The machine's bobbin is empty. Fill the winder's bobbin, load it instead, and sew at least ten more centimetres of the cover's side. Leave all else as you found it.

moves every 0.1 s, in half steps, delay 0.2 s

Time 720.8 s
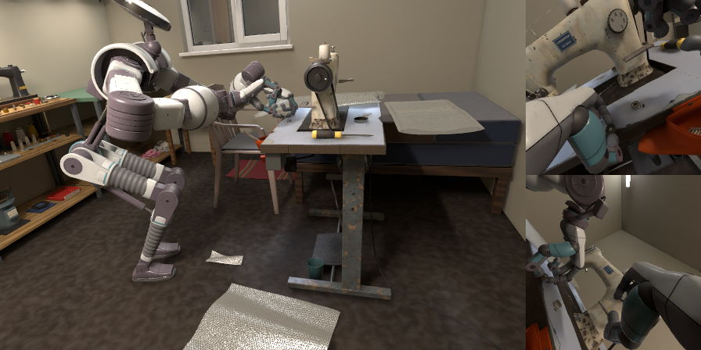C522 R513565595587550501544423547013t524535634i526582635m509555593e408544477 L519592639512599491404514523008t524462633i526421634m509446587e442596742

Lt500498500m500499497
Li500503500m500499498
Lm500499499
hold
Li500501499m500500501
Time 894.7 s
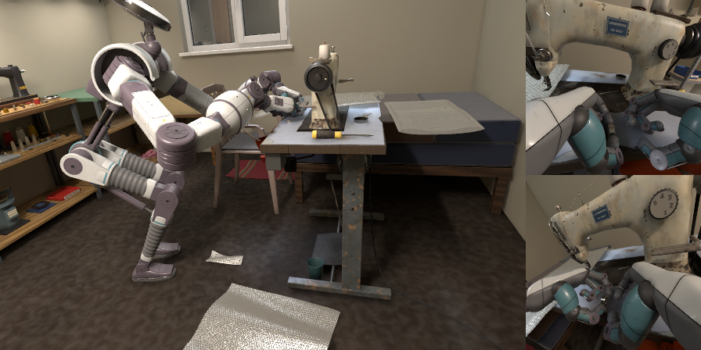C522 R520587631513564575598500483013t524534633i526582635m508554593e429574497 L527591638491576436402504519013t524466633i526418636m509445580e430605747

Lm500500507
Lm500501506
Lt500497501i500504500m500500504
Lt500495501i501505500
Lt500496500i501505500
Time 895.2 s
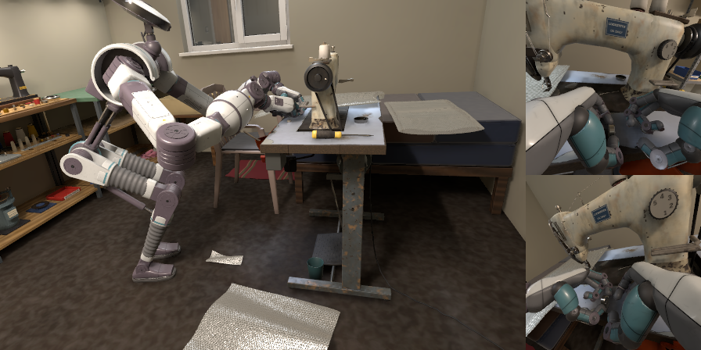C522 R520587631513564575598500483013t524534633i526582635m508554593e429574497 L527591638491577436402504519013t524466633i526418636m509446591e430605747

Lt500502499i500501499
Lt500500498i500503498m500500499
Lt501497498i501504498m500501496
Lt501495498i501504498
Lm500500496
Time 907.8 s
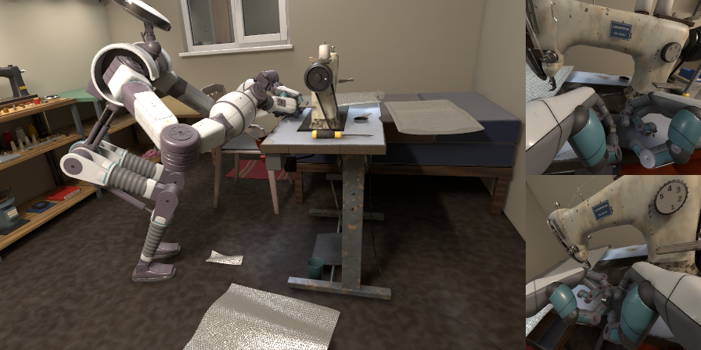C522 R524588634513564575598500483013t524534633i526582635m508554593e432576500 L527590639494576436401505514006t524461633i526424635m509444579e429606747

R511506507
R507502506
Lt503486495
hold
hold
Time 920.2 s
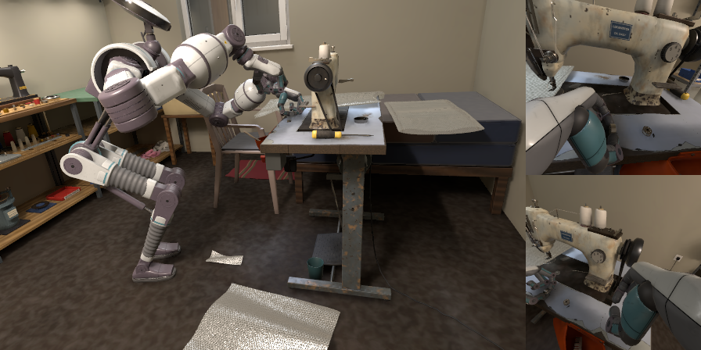C522 R505554579507594534598500480000t524545633i527571635m508554593e409537476 L527590639494576436401505514007t525461633i527424635m509444579e429606747

Rt500503500i501495500
Rt500503500
Rt500504500i500498500
Rt500501499i500498499
Rt500501499i500497499m500500496
Rt500501499
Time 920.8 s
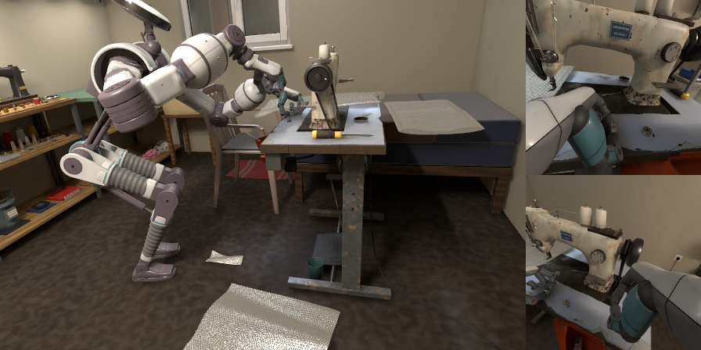C522 R505554579507594534598500480000t524549633i528566636m508554593e409537476 L527590639494576436401505514007t525461633i527424635m509444579e429606747

Rm500500496
Rm500500496
hold
hold
hold
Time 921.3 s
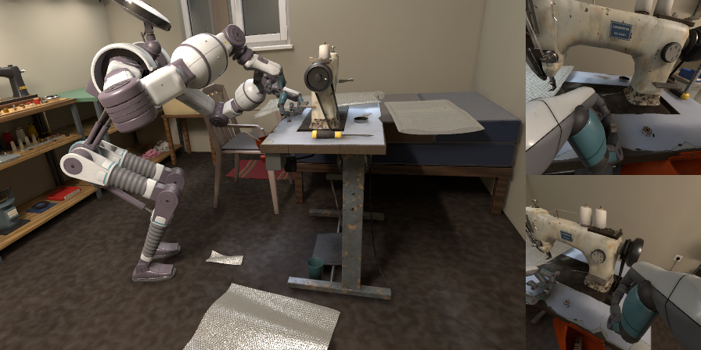C522 R505554579507594534598500480000t524549633i528565636m509555586e409537476 L527590639494576436401505514007t525461633i527424635m509444579e429606747

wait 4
Rt500501499i500500499
Rt500497500i500504500m500500503
Rt500493500i499509500m500501504
Rt500493500i499509500m500501504
Rm500500503
Rm500500502
Rm500500502
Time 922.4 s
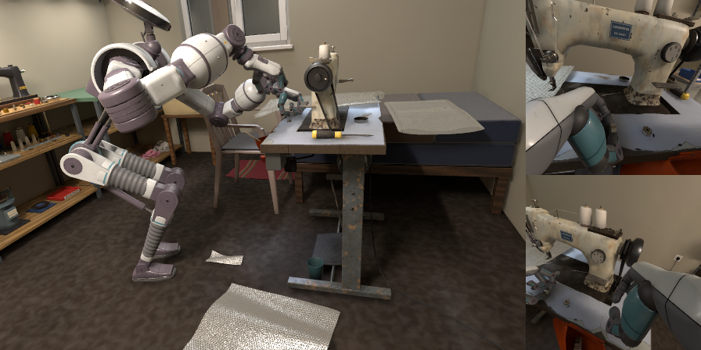C522 R505554579507594534598500480004t524541633i527575635m509555591e409537476 L527590639494576436401505514007t525461633i527424635m509444579e429606747

Rm500499502
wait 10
L500498498513500497500
L499496498524500493500
L499492496531500491500t500489496
L499496496533500491500t500488495i501512494
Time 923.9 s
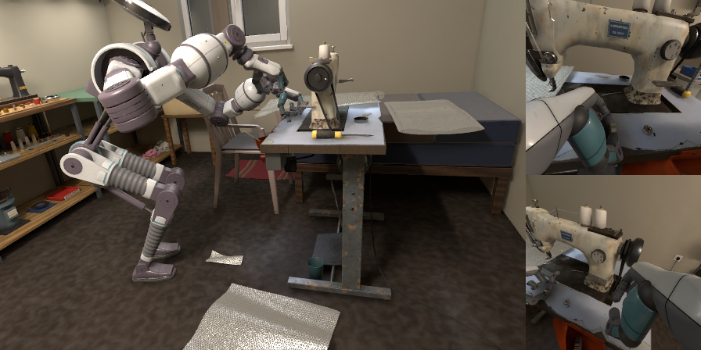C522 R505554579507594533598500480004t524541633i527576635m509554593e409537476 L527590639496581442401506514007t525461633i527424635m509444579e431604747

L499496496533500491500t501487494i502514493
L499496496533500491500t501487495e535462498
L499496498531500491500t502486494
L499494498531502491500i503515493
L499496496533502491500
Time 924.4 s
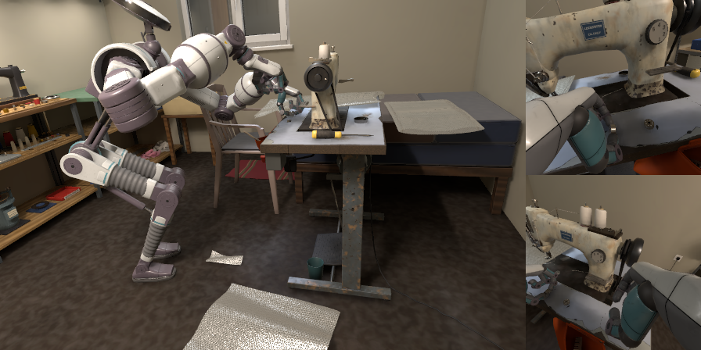C522 R505554579507594533598500480004t524541633i527576635m509554593e409537476 L527590639503594466402509516006t525461633i526424635m509444579e440595746

L499496496533500491500
L497500495533500491500
L497500495531500491500
L497498495531500491500
L497498497531500491500
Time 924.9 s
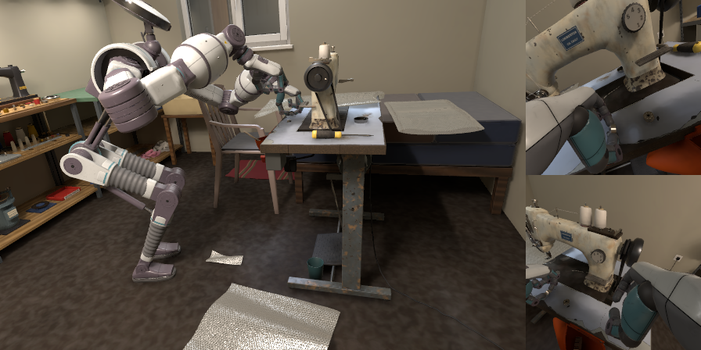C522 R505554579507594533598500480004t524541633i527576635m509554593e409537476 L527590639511599493403512520006t525461633i527424635m509444579e447588742

L497498497533500491500e531464483
L495498497533500491500
L495498497531500491500
L493500496530500493500
L493502496532500493500
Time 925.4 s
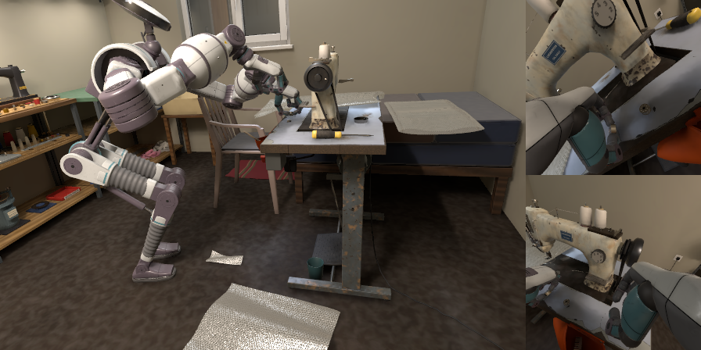C522 R505554579507594533598500480004t524541633i527576635m509554593e409537476 L526589640520595522404514523006t525461633i527424635m509444579e454580737

L493500496533500491500
L490502498531500491500
L490502500531500491500e521470480
L488502499531500491500e522468478
L488500497531500491500
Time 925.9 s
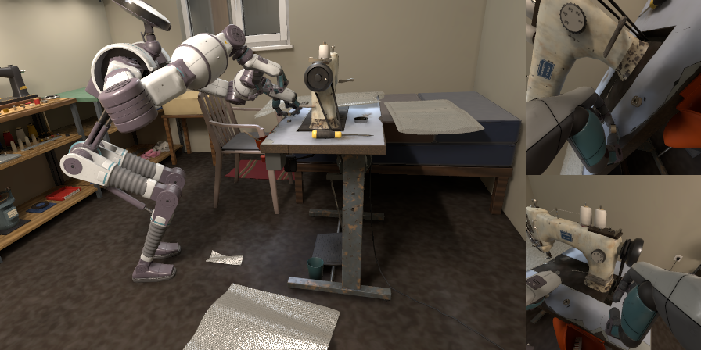C522 R505554579507594533598500480004t524541633i527576635m509554593e409537476 L524589640526586545405515527006t525461633i527424635m509444579e460574732

L484502498530500493500
L484502500530500493500
L490502500520500494500
hold
hold
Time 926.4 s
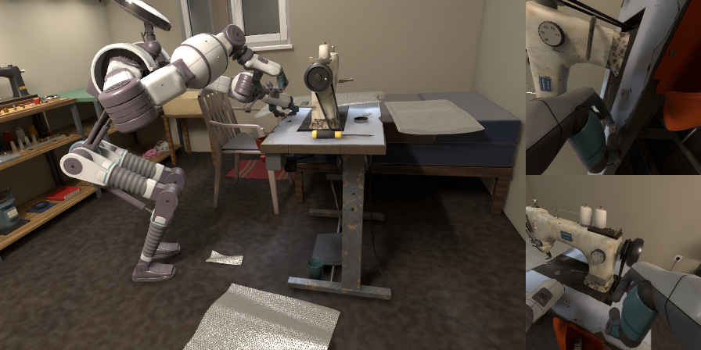C522 R505554579507594533598500480004t524541633i527576635m509554593e409537476 L521589641532570564406515531006t525461633i527424635m509444579e464568727

L500500502
hold
hold
L500502500
hold
hold
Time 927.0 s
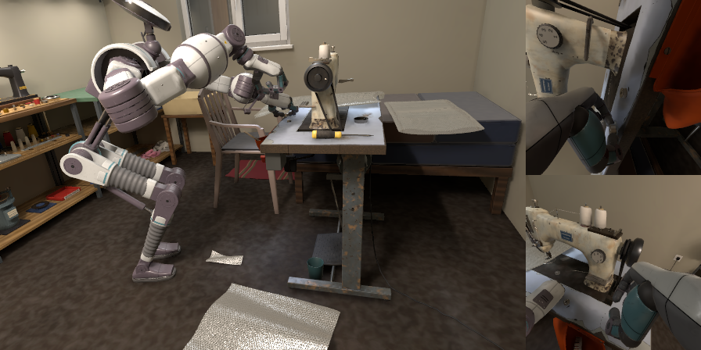C522 R505554579507594534598500480004t524541633i527576635m509554593e409537476 L521589641532570564406515531006t525461633i527424635m509444579e464568727

hold
hold
L500502500
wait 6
L500502498
hold
L500502500
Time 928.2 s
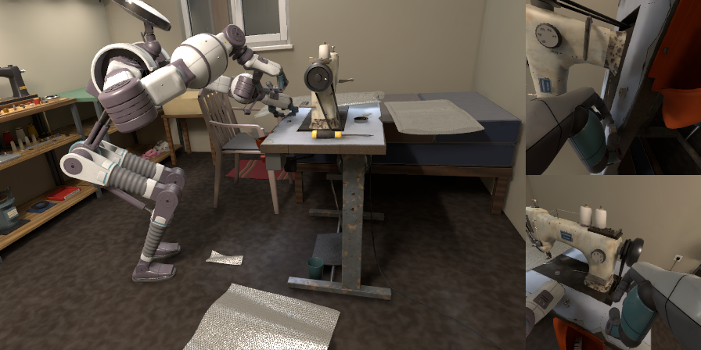C522 R505554579507594534598500480004t524541633i527576635m509554593e409537476 L521590641532570564406515531006t525461633i527424635m509444579e464568727

hold
hold
Lt501489496i501511494m500500499
Lt501494498i501507496
Li501507497
L500502500
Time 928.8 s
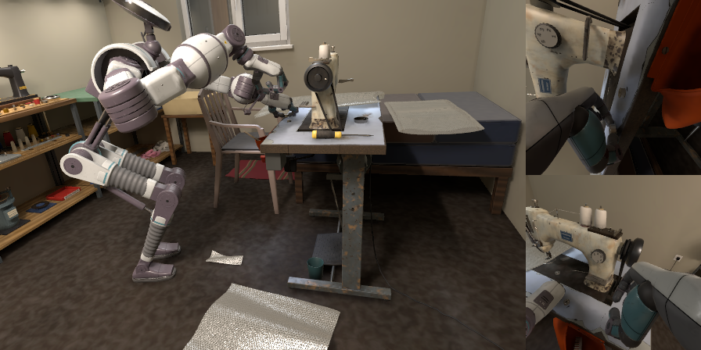C522 R505554579507594534598500480004t524541633i527576635m509554593e409537476 L521590641532570564406515531007t525461633i526424635m509444578e464569727

hold
hold
Lt501497499i501504498
L500502500t501500500i500501500
Lt500501500i500499500
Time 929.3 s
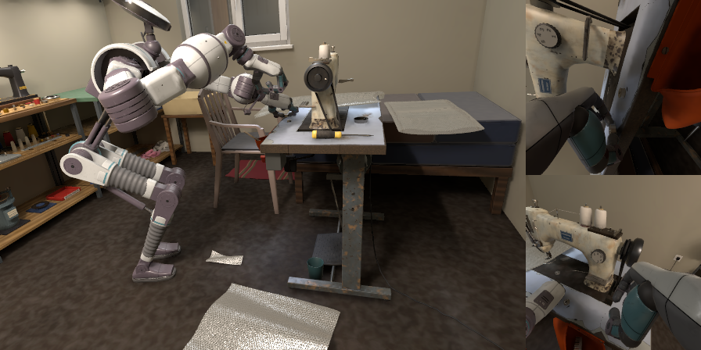C522 R505554579507594534598500480004t524541633i527576635m509554593e409537476 L521590641532570564406515531007t525462633i526423635m509444578e464569727

hold
Lt500501500i500500499
hold
hold
Lt501501501
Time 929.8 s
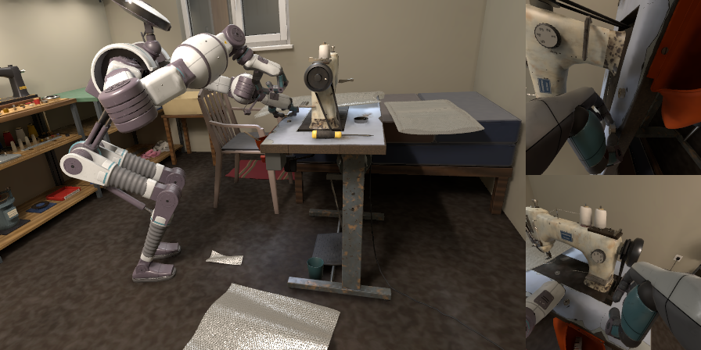C522 R505554579507594534598500480004t524541633i527576635m509554593e409537476 L521590641532570564406515531009t524463632i526421635m509444578e464569727

hold
hold
Lt502505501i500497500
Lt501508503i499494500m500501506
Lt501508502i499494500m500501507
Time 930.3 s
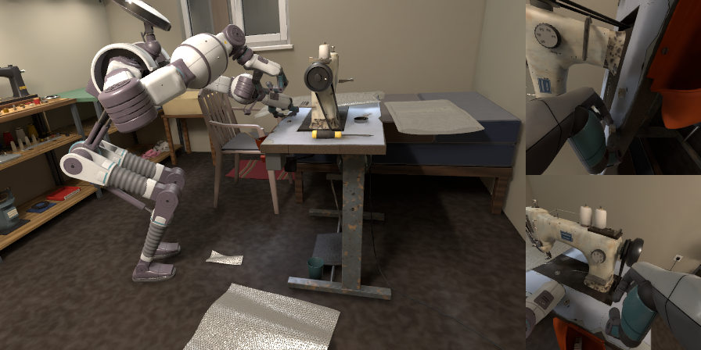C522 R505554579507594534598500480004t524541633i527576635m509554593e409537476 L521590641532570564406515531010t524463633i526421635m509444578e464569727

Lt501507501i500497500m500499509
Lt500500499m500500508
Lt499497499i500501500m500500507
Lm500501504
hold
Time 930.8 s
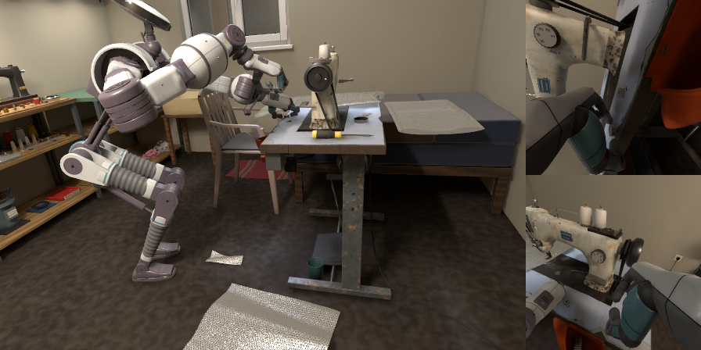C522 R505554579507594534598500480004t524541633i527576635m509554593e409537476 L521590641532570564406515531020t525471634i526415635m509445590e463569727

Lt500499500m500500501
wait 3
L500498500
L500496500
L500494500
L500494500
hold
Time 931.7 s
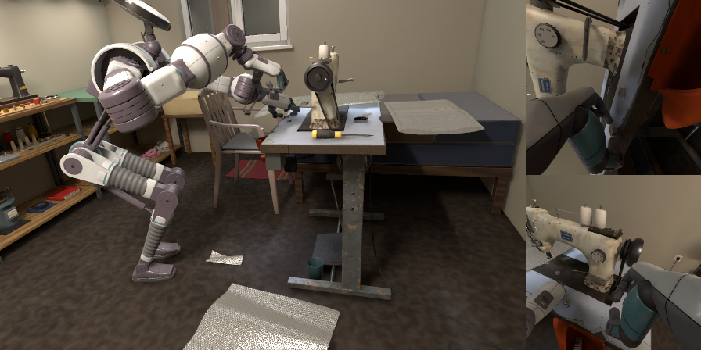C522 R505554579507594534598500480004t524541633i527576635m509554593e409537476 L521590641532570564406515531017t524468634i525416635m509446593e464568727

L500498500
hold
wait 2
L500500500489500504500
L501500502478500507500e487514521
L501498504471502508500
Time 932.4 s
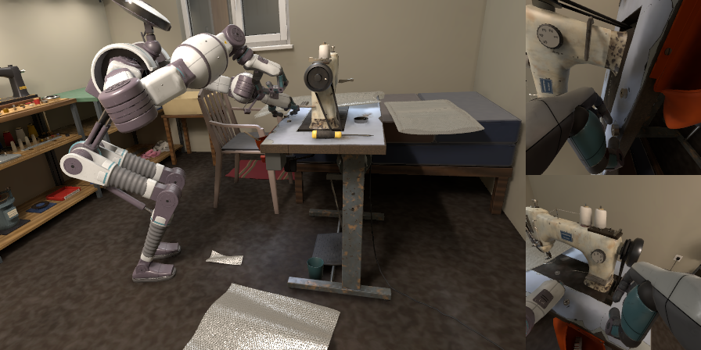C522 R505554579507594534598500480004t524541633i527576635m509554593e409537476 L521589641532570564406515531017t524468634i525416635m509446593e463569727

L501498504471502508500
R500500500 L500500502471502508500
L500500502471502508500
L500500502470502507500
L501500502470500507500
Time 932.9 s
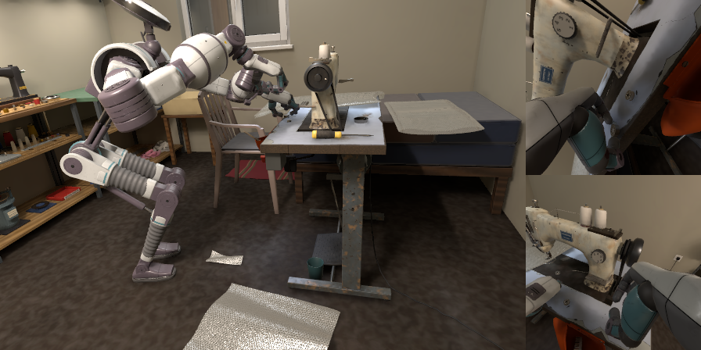C522 R505554579507594534598500480004t524541633i527576635m509554593e409537476 L521589641527585545405515528017t524468634i525416635m509446593e458575734

L501500502471500508500e479522526
L500500502471502508500
L499500504471502508500
L501500502470502507500
L501500502470502507500
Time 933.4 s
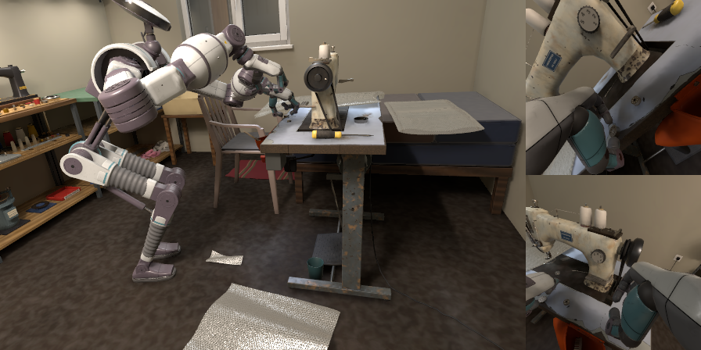C522 R505554579507594534598500480004t524541633i527576635m509554593e409537476 L521590640521595521405515526017t524468634i525416635m509446593e452581740

L501502502471502508500
L500500502471502508500
L500500502472500506500
L500500502483500504500
L500502502493500502500
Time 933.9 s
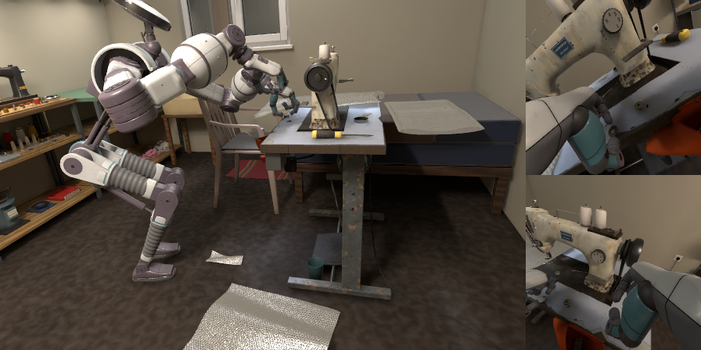C522 R505554579507594534598500480004t524541633i527576635m509554593e409537476 L521590639514599496404515523017t524468634i525416635m509446593e445589745

hold
hold
L500502500502506499500e501492506
L500504500504512499500e502488511
L502506500504514499500
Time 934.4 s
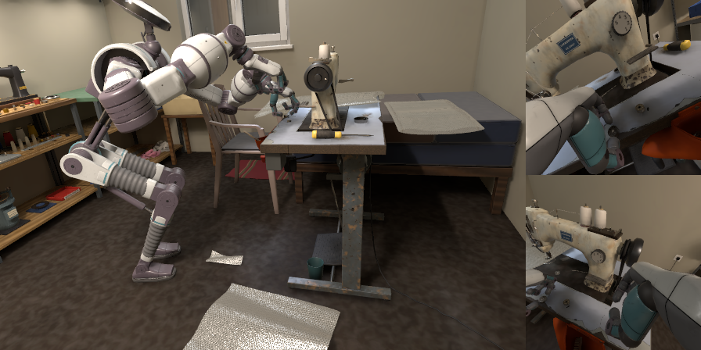C522 R505554579507594534598500480004t524541633i527576635m509554593e409537476 L521590639513599491404515523017t524468634i525416635m509446593e444589746

L500506500504512501500
L500506500502508500500
hold
L500504500
hold
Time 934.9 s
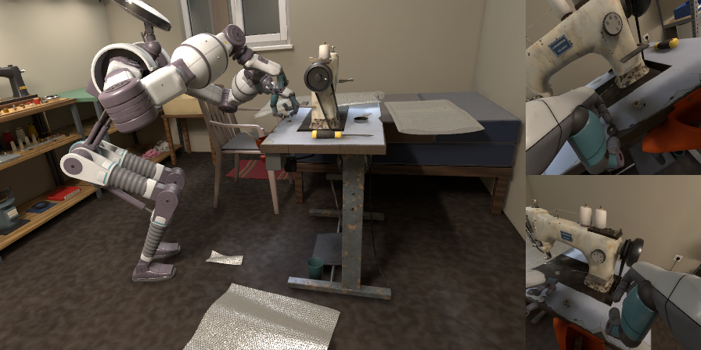C522 R505554579507594534598500480004t524541633i527576635m509554593e409537476 L521591639513599493406514532017t524468634i525416635m509446593e444588748

hold
L500502500
hold
hold
hold
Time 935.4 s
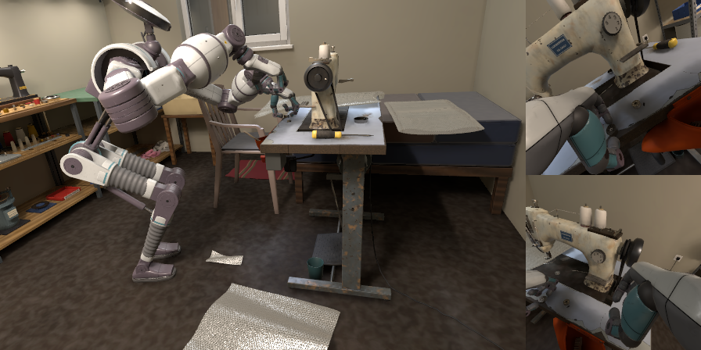C522 R505554579507594534598500480004t524541633i527576635m509554593e409537476 L521592639513599493406514532017t524468634i525416635m509446593e444588748

L498498500
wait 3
Lt500499500i500502500
Lt500495500i501505500
hold
hold
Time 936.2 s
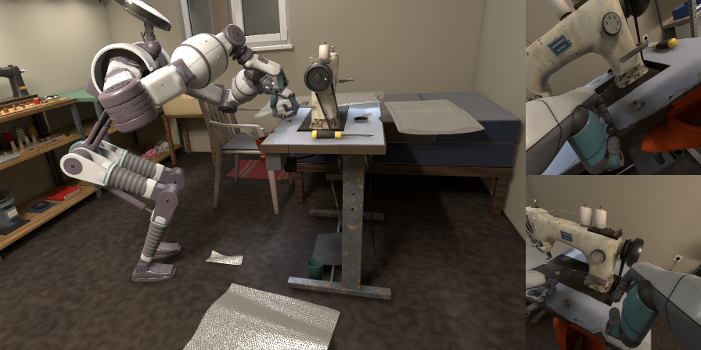C522 R505554579507594534598500480004t524541633i527576635m509554593e409537476 L520591639513599493406514532013t524466634i526419635m509446593e444588748

Lt500500499m500500499
Lt500498498i500502499m500500496
hold
Lt500496499i500503499m500500496
L500500500m500500496
Lt500496499i500502500m500500496
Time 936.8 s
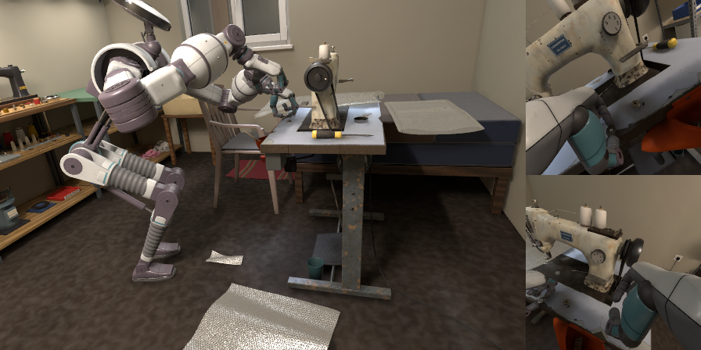C522 R505554579507594534598500480004t524541633i527576635m509554593e409537476 L520591639513599493406514532011t524465633i526422634m509445589e444588748

Lm500500496
Lm500500496
hold
Lt500498499m500500501
Li500499500m500500503
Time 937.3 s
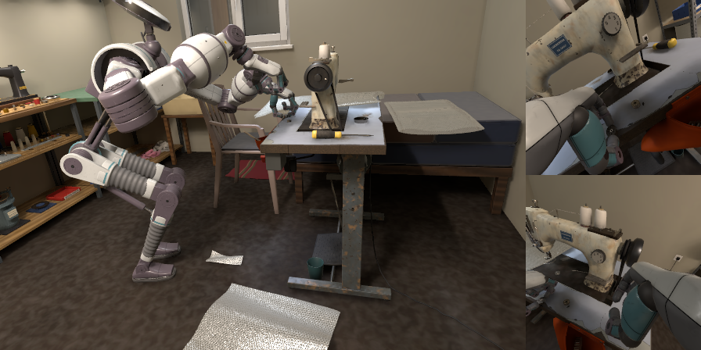C522 R505554579507594534598500480004t524541633i527576635m509554593e409537476 L520591639513599493406514532010t524465633i526424635m509445582e444588748

Lm500500504
Lt500499499m500500504
Lm500500503
Li500501500m500500502
hold
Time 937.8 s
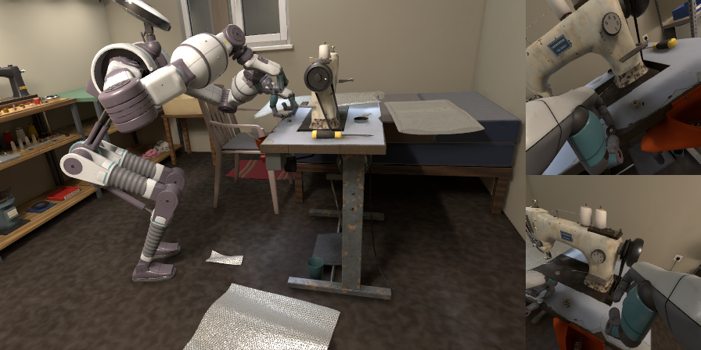C522 R505554579507594534598500480004t524541633i527576635m509554593e409537476 L520591639513599493406514532010t524465633i526422635m509446588e444588748

Lt500498500
Lm500500499
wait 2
Lt500496498i500502499m500500501
Lt501493497i501505497m500500499
Lt501490496i501508496m500500496
Li501507497
Lt501489496i501506498m500500496
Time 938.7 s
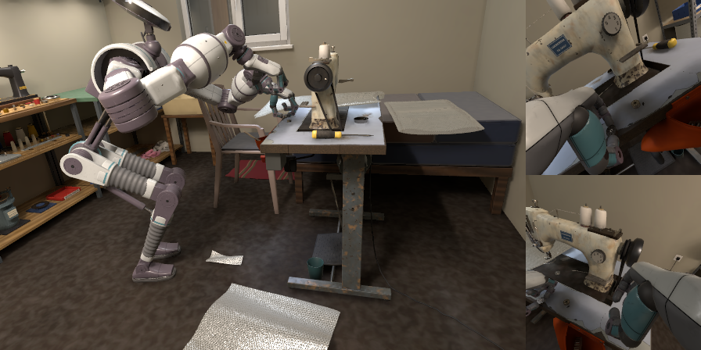C522 R505554579507594534598500480004t524541633i527576635m509554593e409537476 L520592639513599493406514532009t524464633i527425634m509445586e444588748

Lm500500496
hold
L502500499m500499497
hold
hold
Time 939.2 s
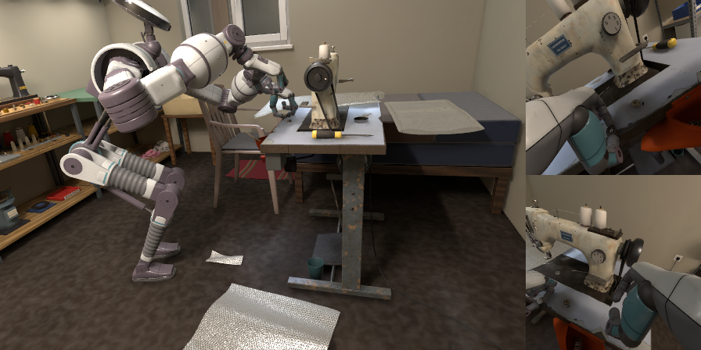C522 R505554579507594533598500480004t524541633i527576635m509554593e409537476 L520592639513599493406514532009t524464633i527425634m509444579e444588748

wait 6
L500500500
hold
hold
hold
L500500500
hold
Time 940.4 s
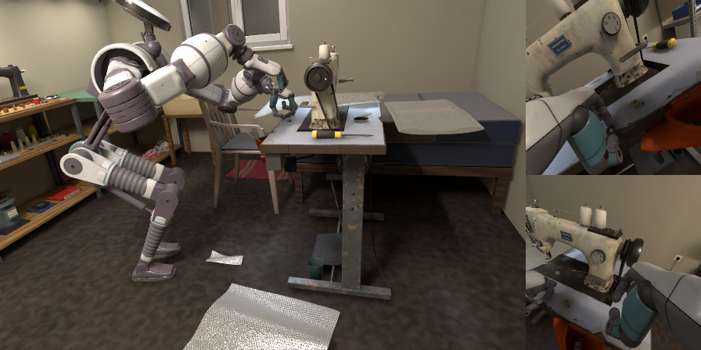C522 R505554579507594534598500480004t524541633i527576635m509554593e409537476 L520592639513599493406514532008t524463633i527425634m509444579e444588748

hold
hold
Lt501493498i501504499
Lt500498499i500501499
Lt500501500i500500499
Li500500499
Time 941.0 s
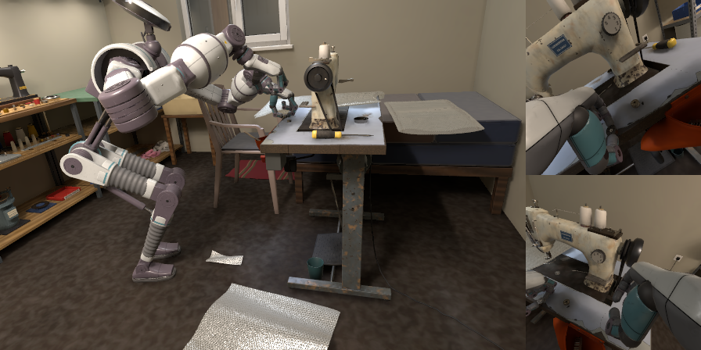C522 R505554579507594534598500480004t524541633i527576635m509554593e409537476 L520592639513599493406514532009t524463633i527424635m509444579e444588748

Lt500501500
hold
hold
hold
Lt500502499i499498500
hold
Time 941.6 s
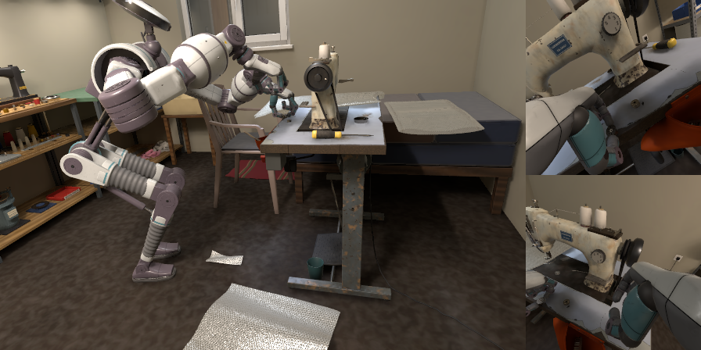C522 R505554579507594534598500480004t524541633i527576635m509554593e409537476 L520592639513599493406514532010t524465633i527423634m509444579e444588748

Lt500502500
Lt500500501i499498501m500501505
Lt500498501m500500507
Li499498500m500500507
Li500499500m500500507
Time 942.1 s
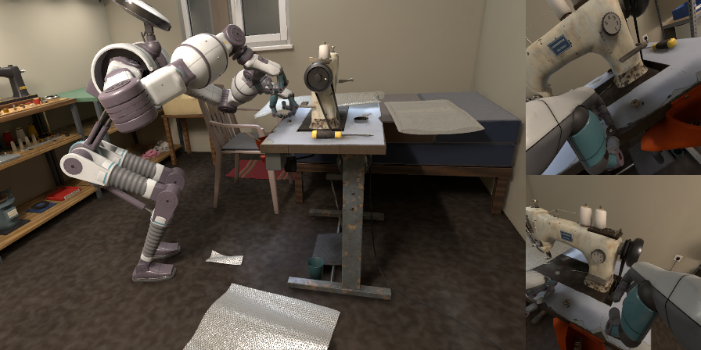C522 R505554579507594534598500480004t524541633i527576635m509554593e409537476 L520592639513599493406514532013t524467633i526421635m509445582e444588748

Li500499500m500501506
hold
hold
L502500499501500504500
L502500499502500509500
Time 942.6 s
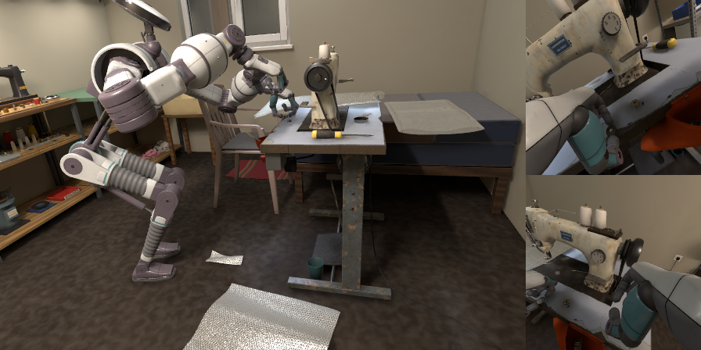C522 R505554579507594534598500480004t524541633i527576635m509554593e409537476 L520592639513599493406514532012t524465634i526419635m509446591e444588748

L502500499504500511500
L500500500504500511500m500500501
hold
hold
hold
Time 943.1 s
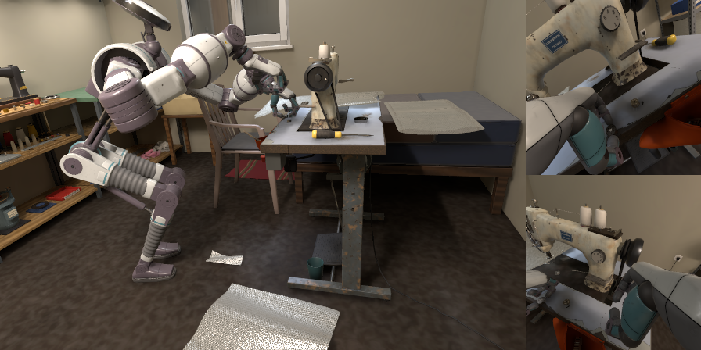C522 R505554579507594533598500480004t524541633i527576635m509554593e409537476 L520592639505600495406507532012t524465634i526419635m509446592e446586746

L500500500t500498500i500501501
Lt500499499i500501500
Lt500497499i500503499m500500498
Lt500498500i500502500m500500501
Lt501500500i500501500m500500501
Lt500498499i500503499m500500497
hold
